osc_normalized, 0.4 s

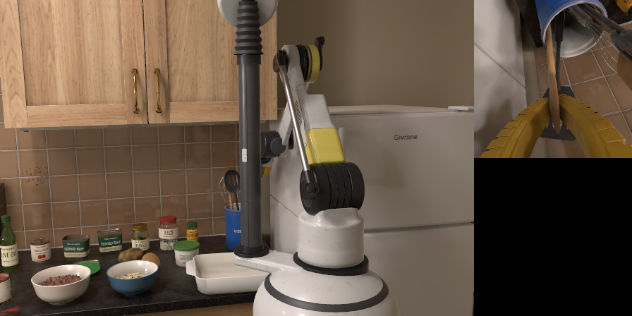R 578 547 277, 57 53 -63, -66 75 4, 3. Camera -989 -427 625, 82 55 -15, 56 -83 -2

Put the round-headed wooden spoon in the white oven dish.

[-0.099, -0.052, 0.189, 0.030, -0.086, -0.069, 1.00]
